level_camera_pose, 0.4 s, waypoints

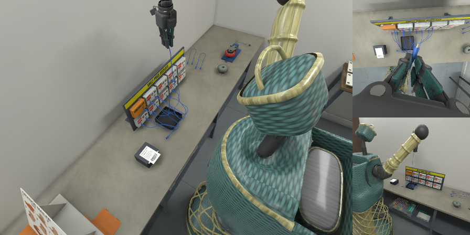R -63 481 815, -4 100 4, 80 1 60, 11. Base. Camera 1912, -3 81 59, 100 4 0
R484620454496600504580501560011 B500500500

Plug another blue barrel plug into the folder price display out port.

R484620454497600505580499560000
